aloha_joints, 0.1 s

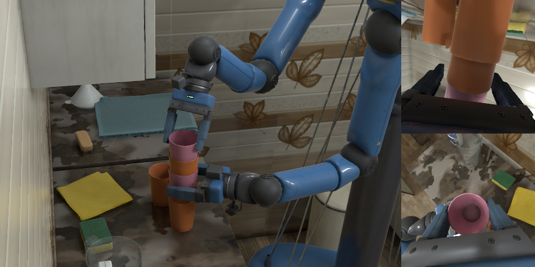R joints -39 44 85 10 -96 167, 576 234 263, 31 47 -83, 83 -56 -1, 72. L joints 21 -4 104 75 -53 -72, 584 224 145, 86 -49 -10, 49 87 0, 94. Torso joints 718. Camera 840 1440 1073, -21 -82 -54, -97 22 4
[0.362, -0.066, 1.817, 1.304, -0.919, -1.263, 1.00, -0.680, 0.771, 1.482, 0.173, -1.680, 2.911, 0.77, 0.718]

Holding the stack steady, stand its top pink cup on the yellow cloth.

[0.355, -0.064, 1.752, 1.235, -0.921, -1.270, 1.00, -0.680, 0.770, 1.484, 0.173, -1.682, 2.912, 0.66, 0.718]
